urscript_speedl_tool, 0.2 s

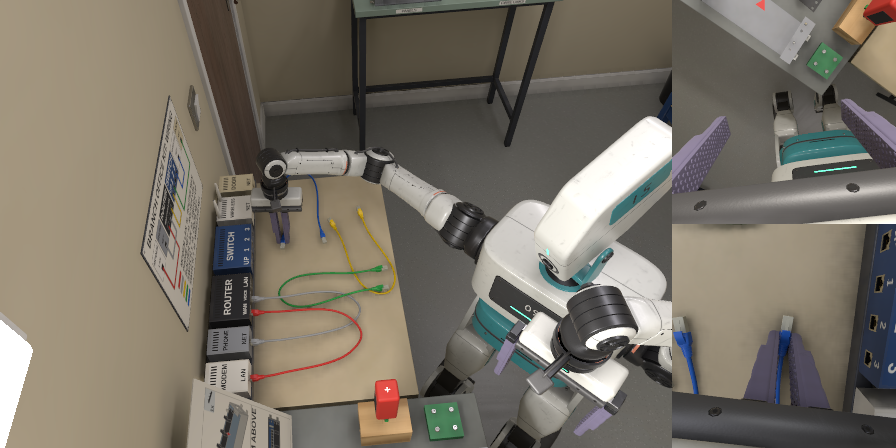R -193 1162 850, 0 99 -14, -100 0 1, 12. L 286 816 283, 0 100 0, -73 0 69, 128. Base. Camera 2075, -3 79 61, 100 4 0

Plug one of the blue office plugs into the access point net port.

speedl(in_tool([0.001, 0.000, -0.050, -0.02, 0.00, 0.11]), a=5) # right
rq_move(255) # right
speedl(in_tool([0.000, 0.000, 0.000, 0.00, 0.00, 0.00]), a=5) # left
rq_move(0) # left
set_base([0.000, 0.000, 0.00])
